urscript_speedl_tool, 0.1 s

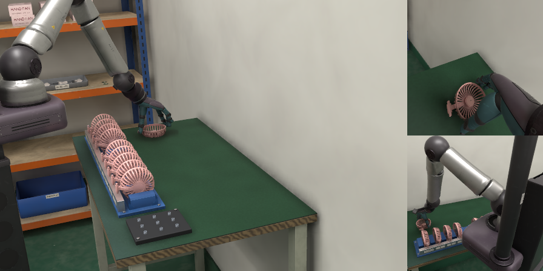R -225 593 1861, 1 100 1, 77 -1 64, 96, tips 15 -13 123, 21 107 124, 4 106 125, -13 103 122, -28 105 102. Base. Camera 1408, -2 32 95, 100 5 0

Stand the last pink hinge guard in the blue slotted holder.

speedl(in_tool([0.000, 0.000, 0.000, 0.00, 0.00, 0.00]), a=5)
rq_move(0)
set_thumb([0.000, 0.000, 0.000])
set_index([0.000, 0.000, 0.000])
set_middle([0.000, 0.000, 0.000])
set_ring([0.000, 0.000, 0.000])
set_little([0.000, 0.000, 0.000])
set_base([0.000, 0.000, 0.00])
